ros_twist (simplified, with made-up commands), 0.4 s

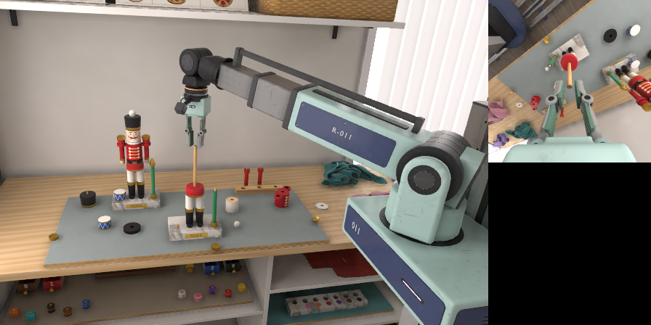R 459 -478 315, 1 0 -100, 87 -49 1, 19. Base. Camera 585 594 705, -23 -89 -38, -97 23 6

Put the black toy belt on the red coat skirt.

twist: {linear: {x: 0.082, y: 0.044, z: -0.041}, angular: {x: 0.10, y: 0.05, z: 0.26}}
gripper: {position: 0.071}
cmd_vel: {linear: {x: 0.000, y: 0.000}, angular: {z: 0.000}}
